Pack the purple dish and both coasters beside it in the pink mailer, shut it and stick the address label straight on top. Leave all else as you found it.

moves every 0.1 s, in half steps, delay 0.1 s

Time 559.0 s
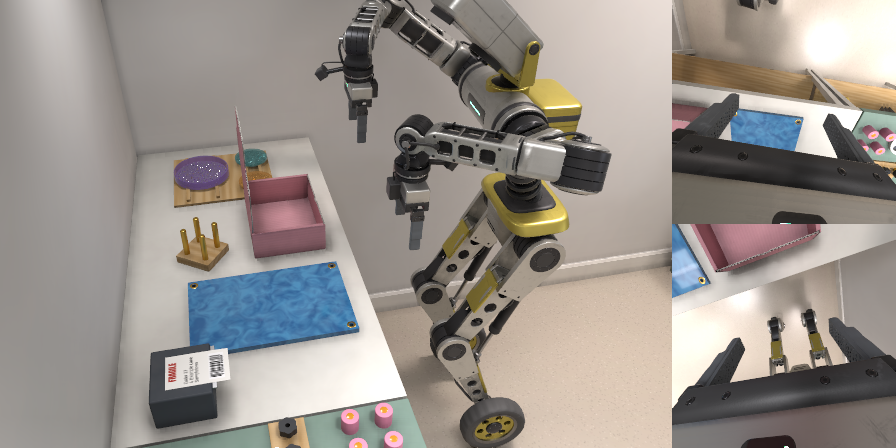C536 R511672579500600500484500599110e529619648 L536687497500600500516500401110e602631468

hold
B500500503
B500500510
B500500520
B500500530
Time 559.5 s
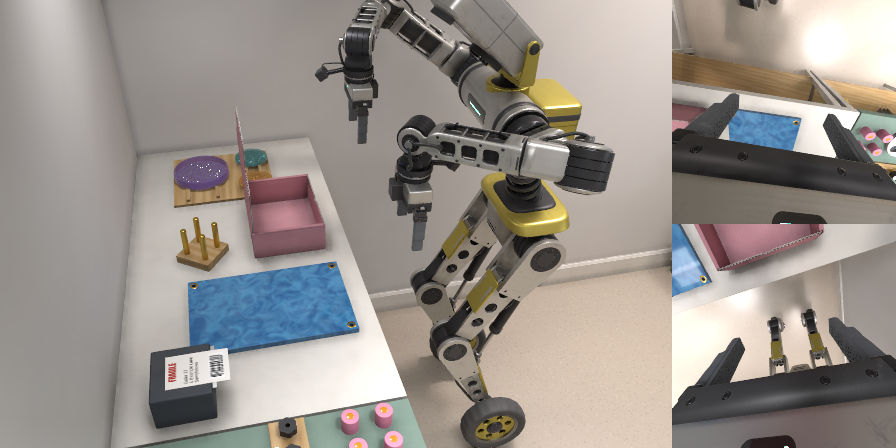C536 R512672577500600500482500598110e528619647 L538687496500600500518500402110e603631468

R500500498 L502500498 B500500539
B500500548
B500500556
B500500563
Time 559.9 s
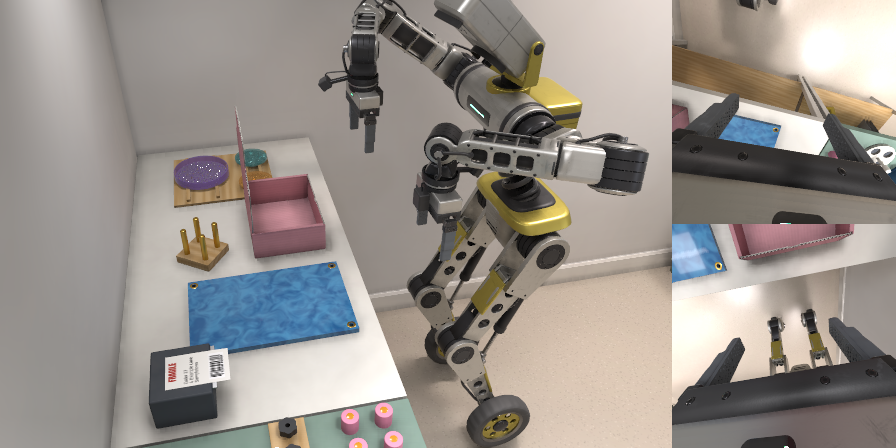C536 R514672564500600500470500596110e523619638 L551687488500600500530500404110e617631468

B500500569
B500500575
R502500498 L502500500 B500500579
B500500581
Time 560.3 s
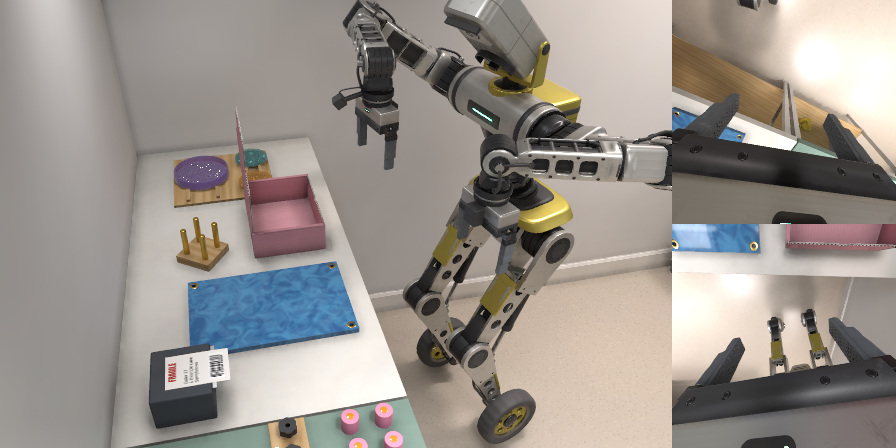C536 R522672545500600500451500587110e516619619 L574687477500600500549500413110e642631471

B500500582
B500500582
B500500581
B500500578
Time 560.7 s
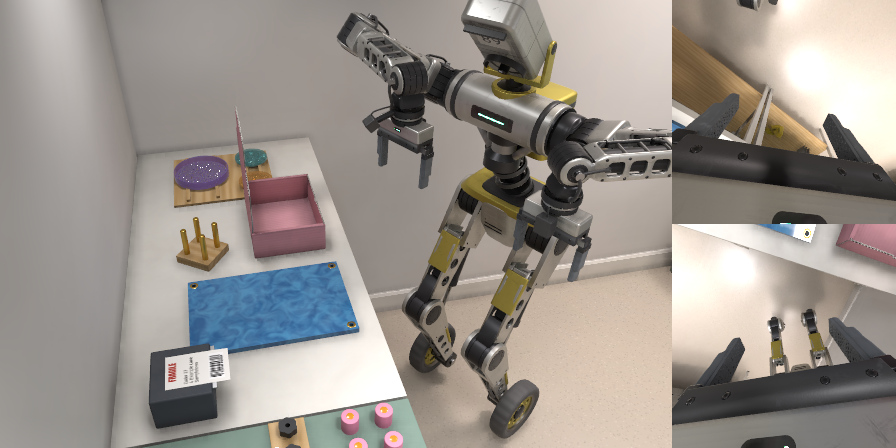C536 R537672524500600500431500573110e512619595 L603687472500600500569500427110e671631482

B500500574
B500500570
B500500564
B500500557
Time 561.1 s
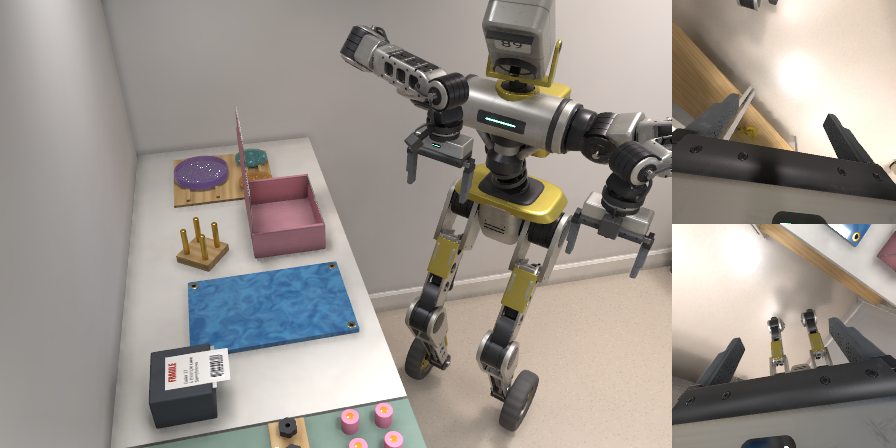C536 R553672510500600500417500556110e514619573 L629687473500600500583500444110e694631498

R498500500 B500500548
L498500500 B500500540
B500500530
R498500502 B500500521
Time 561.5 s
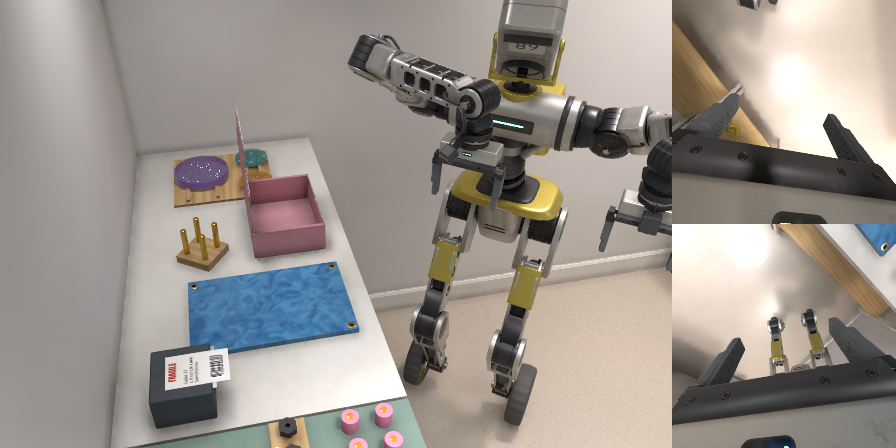C536 R565672503500600500410500544110e518619559 L645687476500600500590500455110e707631512

B500500511
L498500500 B504500503
B516500499
B531500499
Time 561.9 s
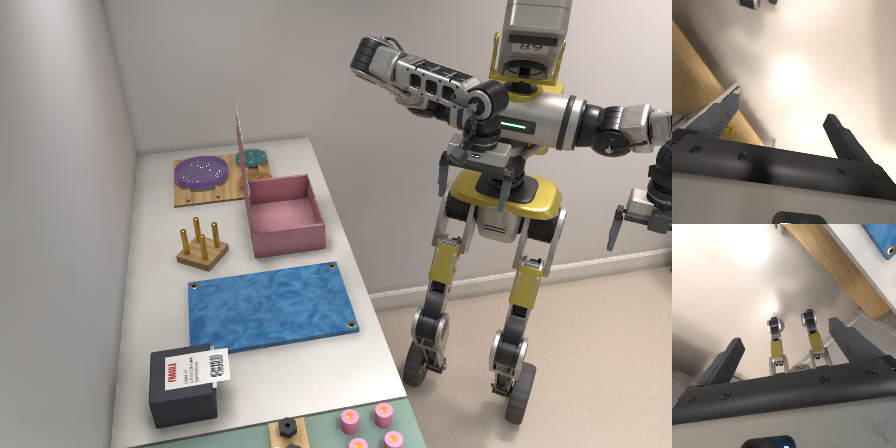C536 R567671501500600500409500542110e519619555 L648687477500600500591500458110e710631515

B545500500
B554500501
B559500501
B558500500
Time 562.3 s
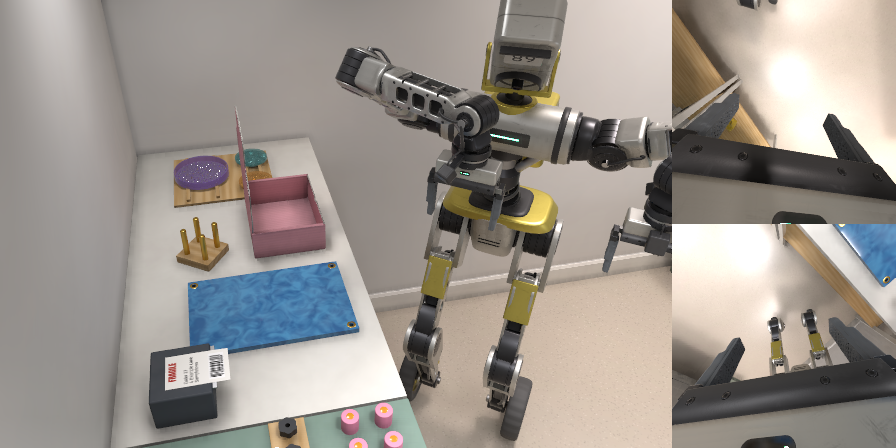C536 R559672483500600500409500542110e512619540 L640687459500600500591500458110e702631500

B552500500
B541500500
B527500500
B512500499
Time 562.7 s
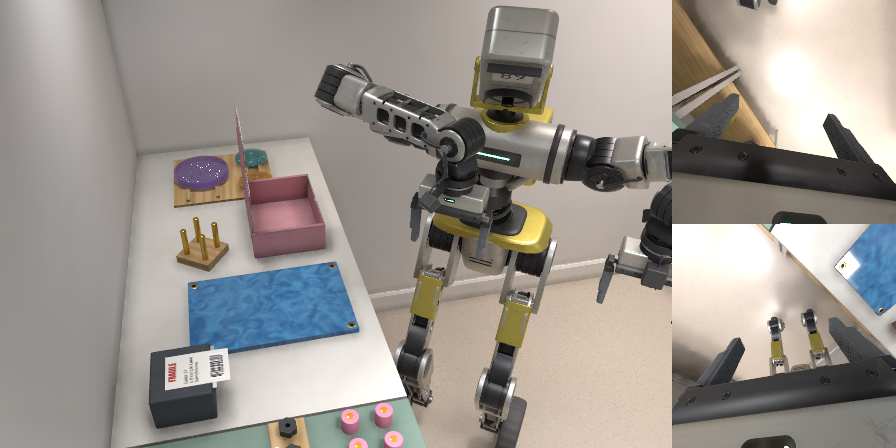C536 R550672464500600500409500542110e502619519 L631687439500600500591500458110e693631479

B502500495
B498500487
B499500475
R496500500 L498500498 B500500464
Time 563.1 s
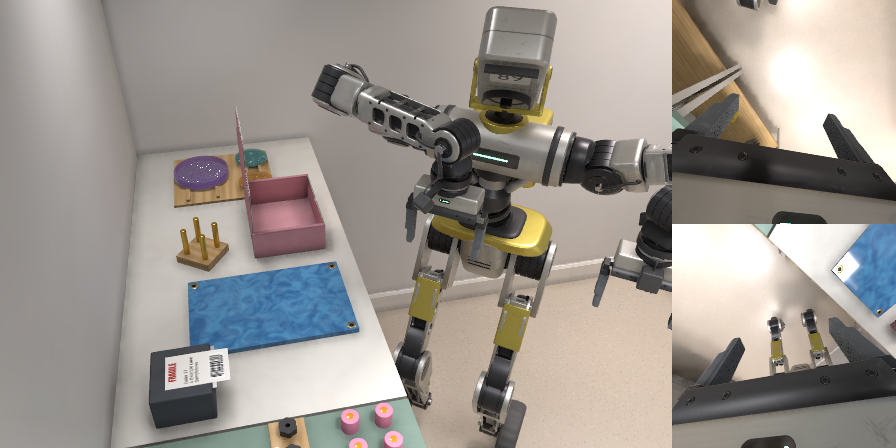C536 R547672464500600500410500544110e501619518 L628687438500600500590500456110e690631475

L496500498 B500500454
B500500446
B501500438
B501500431
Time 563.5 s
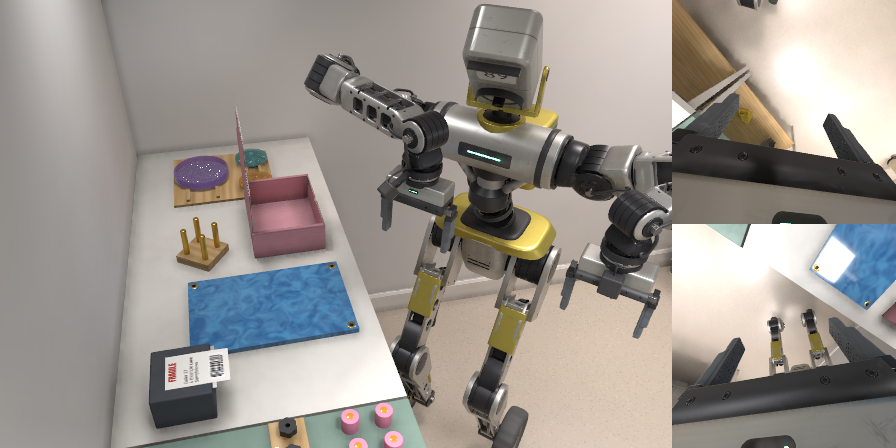C536 R535672472500600500418500557110e497619531 L610687434500600500582500443110e679631463

B500500426
B500500422
R500500502 L500500502 B500500420
L498500500 B500500418
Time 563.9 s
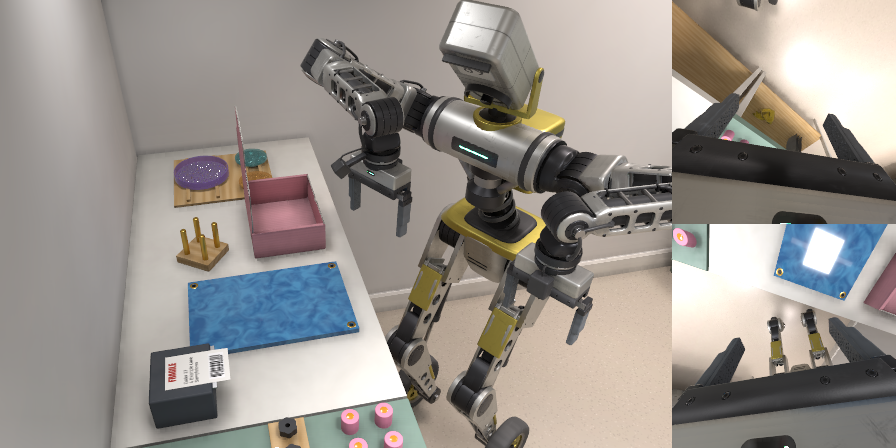C536 R518672487500600500432500573110e494619552 L583687433500600500568500426110e657631447

B500500419
B500500421
B500500426
B500500431
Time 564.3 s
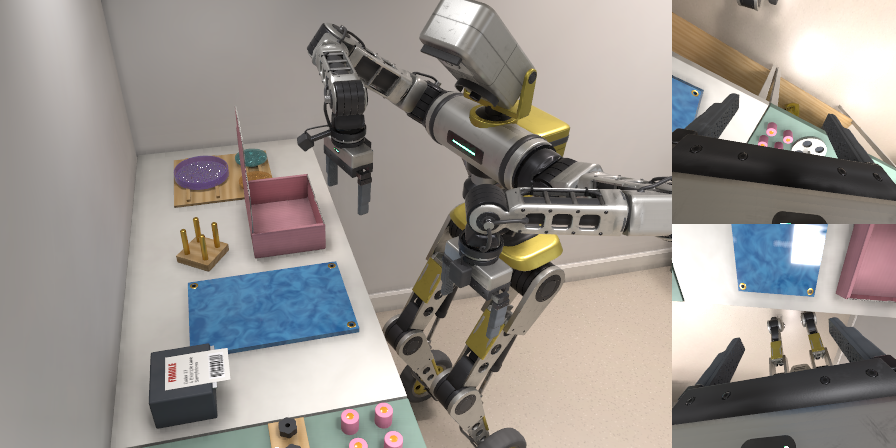C536 R504672507500600500451500587110e496619576 L555687439500600500549500413110e630630435

B500500437
B500500444
B500500453
L502500498 B500500463
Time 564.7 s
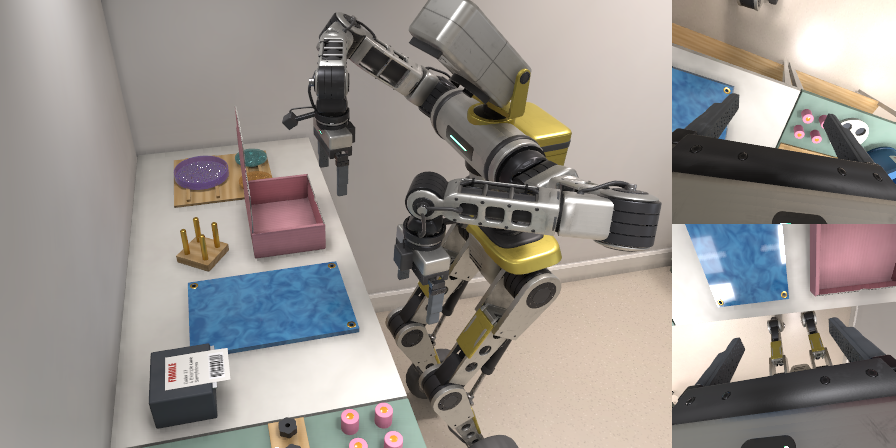C536 R497672524500600500468500595110e502619594 L535687448500600500532500405110e607630430

R500500498 B500500473
B500500484
R500500498 L502500498
hold
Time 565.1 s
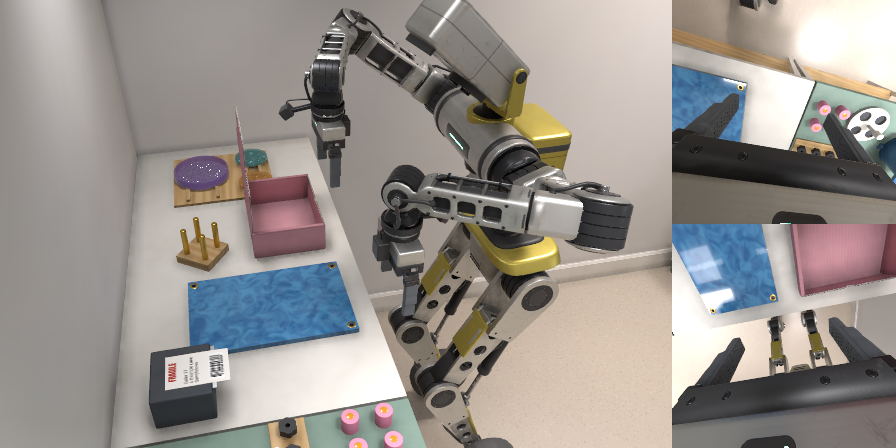C536 R495672530500600500475500597110e506619601 L527687452500600500525500403110e596631429

R502500498
hold
R500500500
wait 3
L500500498
L502498496500498502500
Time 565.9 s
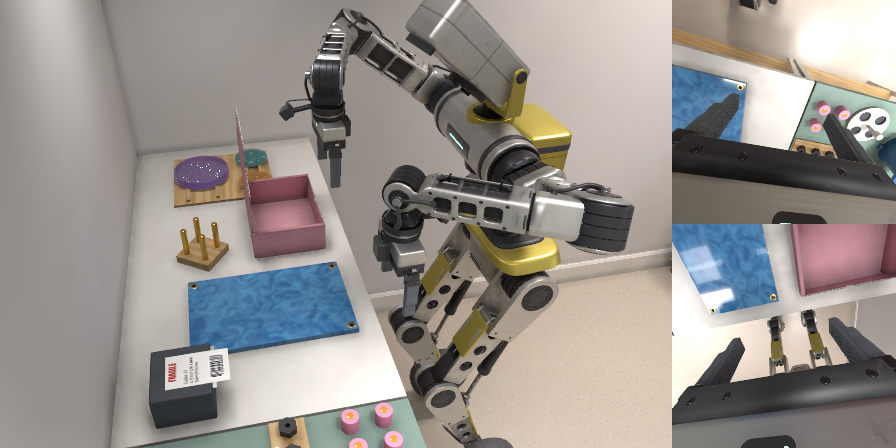C536 R495672530500600500474500597110e506619601 L528687452500600500525500403110e596631429

L505496492502496502500
L505496490502496502500e514506498
L505494487502496504500e518506498
L508494485503494506500e525512497
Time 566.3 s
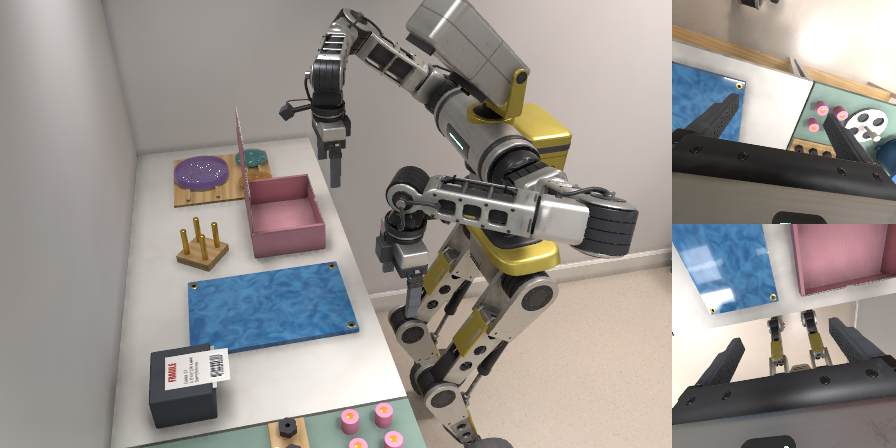C536 R495672530500600500474500597110e506619601 L529686450499600501527501404110e598632428

L510494485503492506500e527518495
L510494485505492507500e527522495
L510494485505494509500e529524495
L510494485507494509500e531530493
